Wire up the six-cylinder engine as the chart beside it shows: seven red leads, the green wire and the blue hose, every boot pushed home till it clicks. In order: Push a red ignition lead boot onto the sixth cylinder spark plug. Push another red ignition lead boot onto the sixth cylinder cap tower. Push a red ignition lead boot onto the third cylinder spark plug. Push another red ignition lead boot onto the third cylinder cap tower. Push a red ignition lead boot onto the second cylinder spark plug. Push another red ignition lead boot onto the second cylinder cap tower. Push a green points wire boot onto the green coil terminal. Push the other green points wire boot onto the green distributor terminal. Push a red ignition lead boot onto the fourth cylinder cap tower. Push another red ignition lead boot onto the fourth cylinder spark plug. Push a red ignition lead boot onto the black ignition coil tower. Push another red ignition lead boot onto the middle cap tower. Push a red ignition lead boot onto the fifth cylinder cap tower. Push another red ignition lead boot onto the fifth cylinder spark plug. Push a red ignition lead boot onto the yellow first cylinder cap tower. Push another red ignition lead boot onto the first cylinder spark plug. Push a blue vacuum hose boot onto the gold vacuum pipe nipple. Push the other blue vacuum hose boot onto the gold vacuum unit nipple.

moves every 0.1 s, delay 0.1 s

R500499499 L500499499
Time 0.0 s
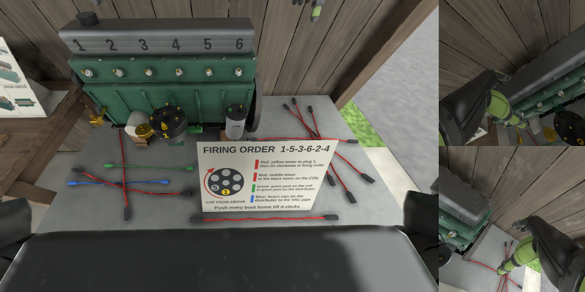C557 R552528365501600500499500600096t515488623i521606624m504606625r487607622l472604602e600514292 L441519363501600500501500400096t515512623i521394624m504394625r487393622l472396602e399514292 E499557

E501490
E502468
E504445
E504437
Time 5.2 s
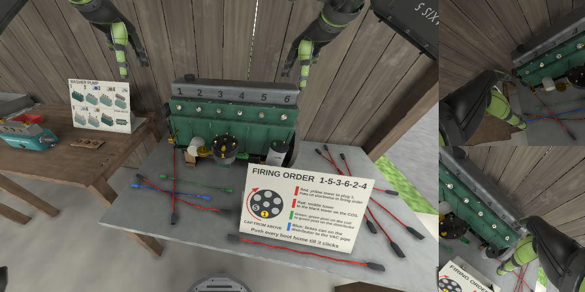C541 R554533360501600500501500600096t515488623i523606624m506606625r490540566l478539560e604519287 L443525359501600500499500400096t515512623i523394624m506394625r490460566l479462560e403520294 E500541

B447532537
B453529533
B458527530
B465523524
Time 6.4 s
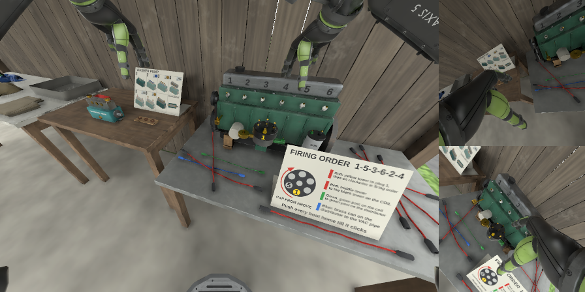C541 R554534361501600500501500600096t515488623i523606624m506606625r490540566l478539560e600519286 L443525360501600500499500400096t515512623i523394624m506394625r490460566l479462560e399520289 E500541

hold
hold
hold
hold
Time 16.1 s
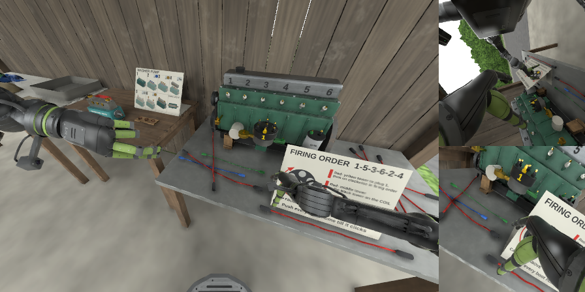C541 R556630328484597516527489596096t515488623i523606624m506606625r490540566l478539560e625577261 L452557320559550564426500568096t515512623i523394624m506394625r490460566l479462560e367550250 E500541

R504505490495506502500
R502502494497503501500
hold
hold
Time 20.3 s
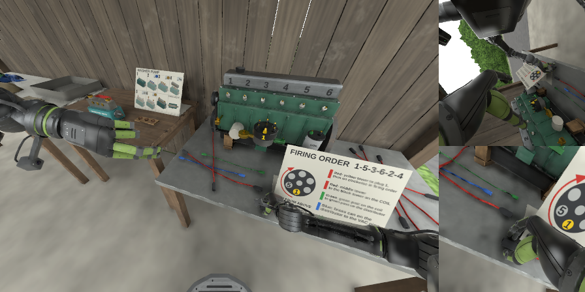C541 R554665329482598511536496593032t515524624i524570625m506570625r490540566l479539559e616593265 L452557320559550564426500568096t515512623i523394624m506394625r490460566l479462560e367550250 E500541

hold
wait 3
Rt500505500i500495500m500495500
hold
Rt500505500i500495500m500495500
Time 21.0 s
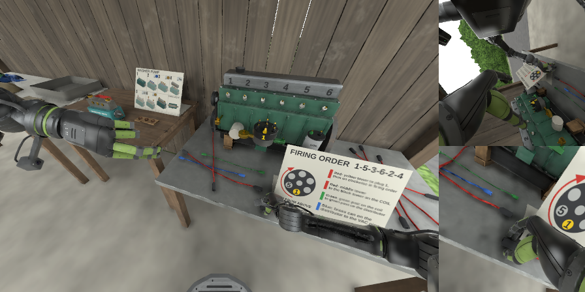C541 R553664329482598511536497593027t515526624i524568626m506568625r490540566l479539559e616593264 L452557320559550564426500568096t515512623i523394624m506394625r490460566l479462560e367550250 E500541

Rt500504500i500495500m500495500
Rt500504500i500495500m500495500
Rt500504500i500494500m500495500
Rt500499500i500494500m499500500
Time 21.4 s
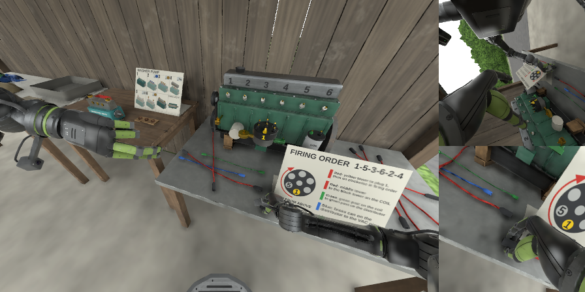C541 R553664329482598511536496593017t515530625i524562626m507563625r490540566l479539559e616593264 L452557320559550564426500568096t515512623i523394624m506394625r490460566l479462560e367550250 E500541

Rt500505498i499497499m500498499
Rt501513496i499496498m500495498r500501498l500500498
Rt502521494i498493497m500492497r500500497
Rt502519494i499492497l501500497
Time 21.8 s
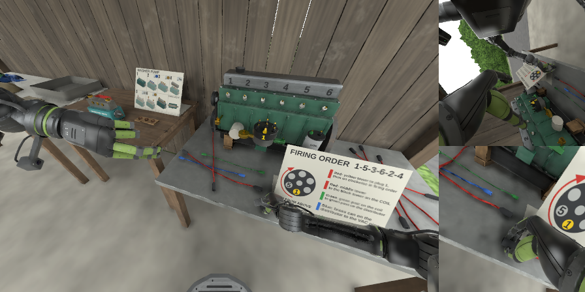C541 R553664329482598511536497593015t515531624i524561626m507562625r490540565l479539558e616593264 L452557320559550564426500568096t515512623i523394624m506394625r490460566l479462560e367550250 E500541

Ri499490496m499491496r500500497
R500500500r500500497l501501498
Rl500500498
Ri498491497r500501497l500500498
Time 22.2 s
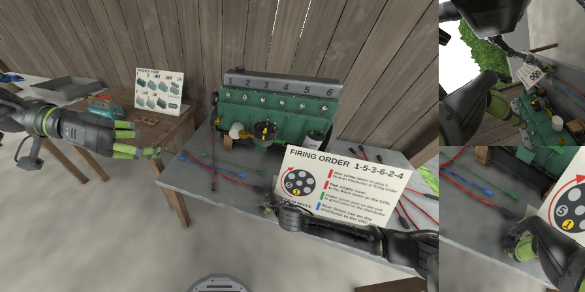C541 R553665329482598511536497593014t515532624i524560625m506562625r490540561l479540555e616593264 L452557320559550564426500568096t515512623i523394624m506394625r490460566l479462560e367550250 E500541

R501500499
Rr500501497l500501498
hold
hold
R500490499502495502500t502519494i498490497r500501499l500501498 L502500499t500492501i500511501m500508500
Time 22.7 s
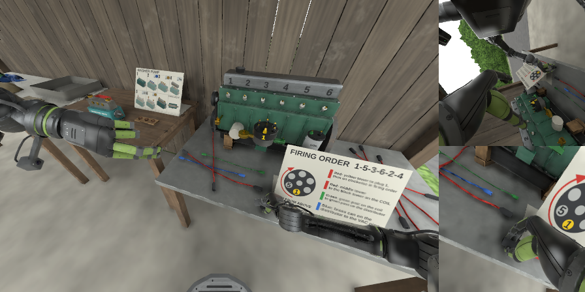C541 R553665329482598511536496593014t515532624i524561625m506562625r490541558l478540553e616593264 L452557320559550564426500568096t515512623i523394624m506394625r490460566l479462560e367550250 E500541

R499479498504491504500t502520493m500490496 L503502499500499500500t500488501i500515501m500512500
R497468497507488506500r500501499 L506506498500497500500t500487501i501513500m500512500
R493462496507486508500i498489496r500501499 L509511498499494500500t500488500i501511500m500512500
R490457495507486509500 L512516498499493500500t500487500i500512500m500512500
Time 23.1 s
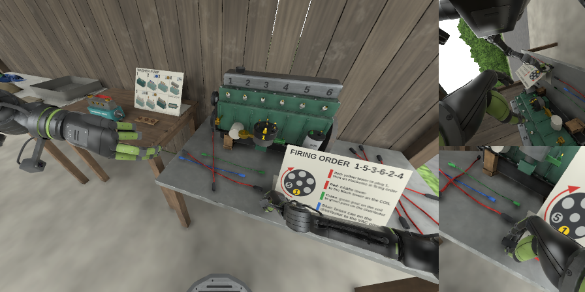C541 R552657328476596514526493596014t515532624i524561625m507562625r490542557l478541551e620588261 L453559320557550565425500566079t515501624i523409625m506405625r490460566l479462560e367551250 E500541

R487455496507486509500 L514519499499493500500t500488500i500512500m500512500
R484454496507485510500 L515523499499493500500t500488500i500512500m500512500
R482454497507486511500e510477493 L517527500499493500500t500489500i500505500m500512500
R481453498507487511500 L518529501499494500500t500492500i500505500m500505500
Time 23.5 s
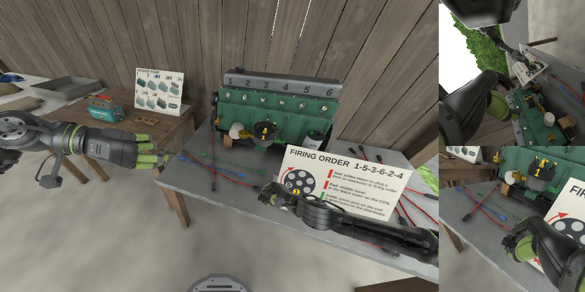C541 R546638327460590516506485599014t515532624i523561625m507561625r490542556l478541551e626578255 L459568321550551570418501558049t515486624i524424625m506420625r490460566l479462560e366552249 E500541

R479453499507487511500 L518532503498495500500t500498500m500504500
R477454500507487512500 L518533504498496500500t500501500i500501500m500501500
R476454501507488512500 L519535504499497500500t500495499i500503499m500505499l500499499
R475455501507488512500 L518536505499497501500t500499500i500501500m501500500
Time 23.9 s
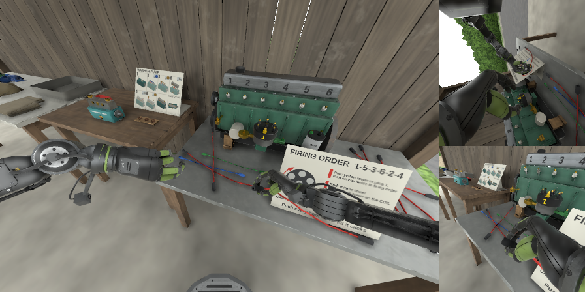C541 R536617326443580516490474596014t515532624i523561625m507561625r490542556l478541551e629571254 L466582322544553572414502551037t515480624i524428625m506427625r490460566l479462560e368553255 E500541

R474455502506488513500 L517537506498498501500t500493499i500504500m500503499r500500499
R473455503506489513500 L517538507498499501500t500501500i500499500m500499500r501500500e511503529
R472456504507490513500 L517538508498500501500i500499500r500500501
R471457504508490513500 L516538509499501501500r500500501
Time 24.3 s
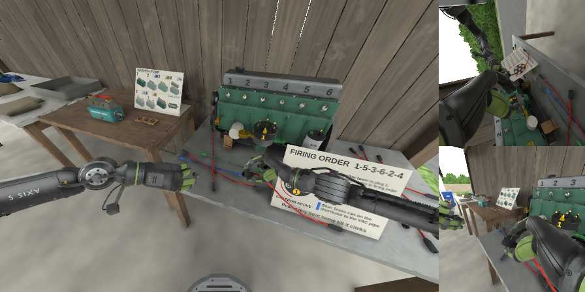C541 R524598327427567512480462590014t515532624i523561625m507561625r490542556l478541551e628568259 L474598325541556572412503548030t515475624i524431625m506430625r490460565l479461559e371556266 E500541

R471458505508490514500 L516539509499502501500
R471459506507491514500 L515538509498502501500
R471460507507491514500 L514536509498503502500
R471461507508492515500 L513534510499504502500
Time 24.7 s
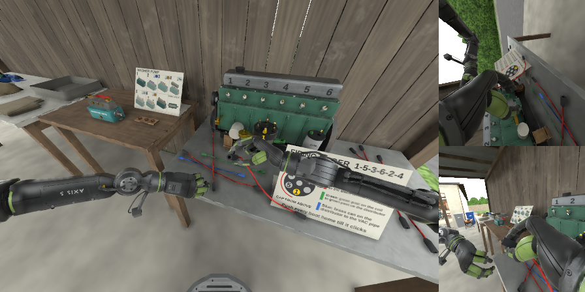C541 R511579330414550506476448582014t515532624i523561625m507561625r490542556l478541551e623571269 L481616329542558570413503550034t515478624i524429625m506429625r490460566l479461559e378562277 E500541

R471463507509492515500 L512533511499504502500
R473466508509493514500 L511530511499505502500
R474468508509493514500 L510527510498505502500
R476471508509493515500 L509525510498505502500
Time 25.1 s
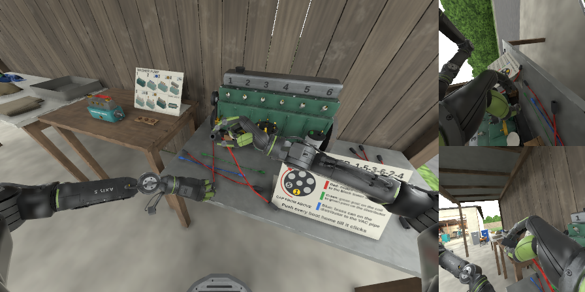C541 R498563333405530500479433571014t516532624i523561625m507561625r490542556l478541551e613577280 L487631334545561566417501556034t515478624i524429625m506429625r490460566l479461559e385574283 E500541

R478474508509494515500 L508521509499506501500
R483478507510495515500e467524516 L507516508499506501500
R487482506510495515500 L506511507499506502500
R494489504508496512500 L503505504
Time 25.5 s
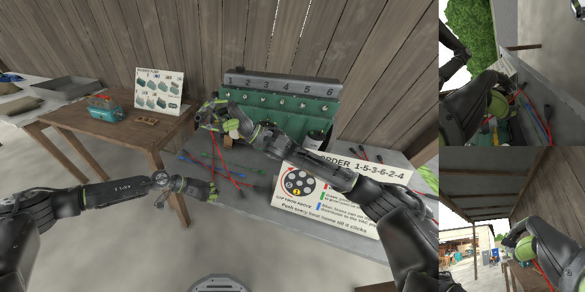C541 R488551337401509493488420559014t516532624i523561625m507561625r490542556l478541551e600585289 L491641338549563560422501563034t515478624i524429625m506429625r490460566l479461559e392583286 E500541

R502494501507497510500
R523497500
R544498499
R554498499501500501500
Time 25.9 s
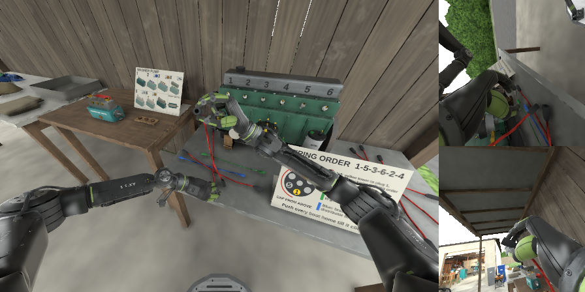C541 R490548338401496488497414550014t516532624i523561625m507561625r490542556l478541551e596589290 L492642339550564558424500565034t515478624i524429625m506429625r490460566l479461559e394584287 E500541

R552499499
R547499499
R543499499
R539499499 L500499499
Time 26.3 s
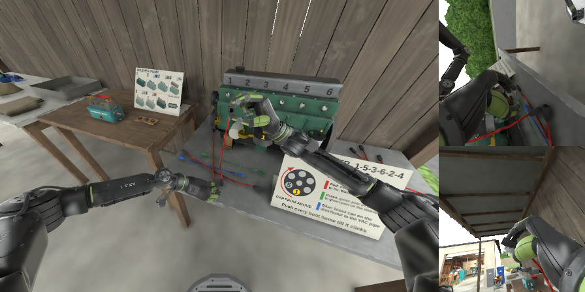C541 R512547338401496489498413550014t516532624i523561625m507561625r490542556l478541551e610584281 L491642339550564558424500565034t515478624i524429625m506429625r490460566l479461559e394584288 E500541

R536499499
R531499499t501521493i499490497r499501500
R524499499
R513499499
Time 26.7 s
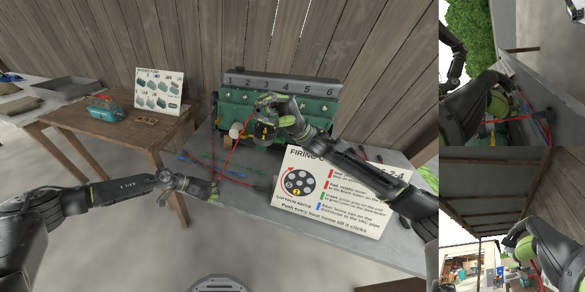C541 R528547338401496489498413550014t516532624i523561625m507561625r490543556l478541551e617579273 L491642339550564558424500565034t515478624i524429625m506429625r490460566l479461559e394584288 E500541

hold
hold
hold
hold
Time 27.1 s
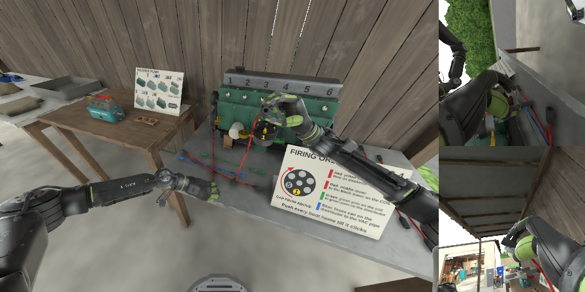C541 R532547338401496488498413550014t516532624i524561626m507561625r489543556l478541551e619578272 L491642339550564558424500565034t515478624i524429625m506429625r490460566l479461559e394584288 E500541

hold
R499499498 L499499499
hold
hold
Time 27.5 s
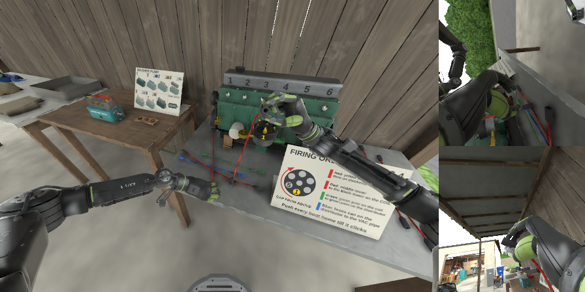C541 R532547338401496488498413550014t516532624i524561626m507561625r489543556l478541551e618578272 L491642339550564558424500565034t515478624i524429625m506429625r490460566l479461559e394584288 E500541

hold
hold
hold
hold
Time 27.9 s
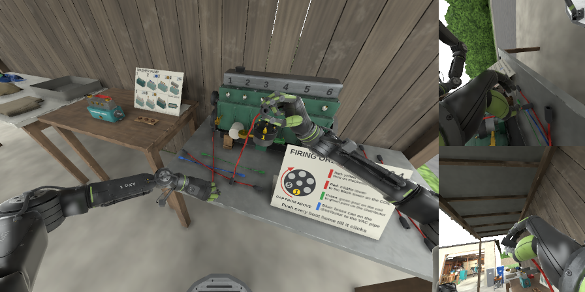C541 R532547338401496488498413550014t516532624i524561626m507561625r489543556l478541551e619578272 L491642339550564558424500565034t515478624i524429625m506429625r490460566l479461559e394584288 E500541

hold
hold
hold
hold
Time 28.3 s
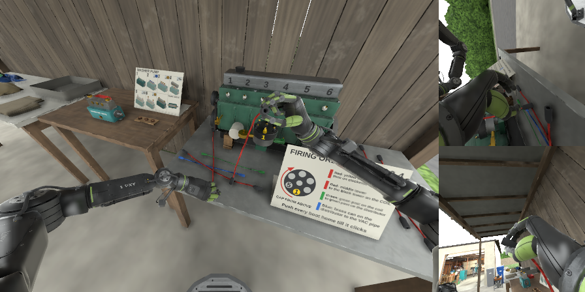C541 R532547338401496488498413550014t516532624i524561626m507561625r489543556l478541551e619578272 L491642339550564558424500565034t515478624i524429625m506429625r490460566l479461559e394584288 E500541

hold
hold
Rt500521493m499491497
hold
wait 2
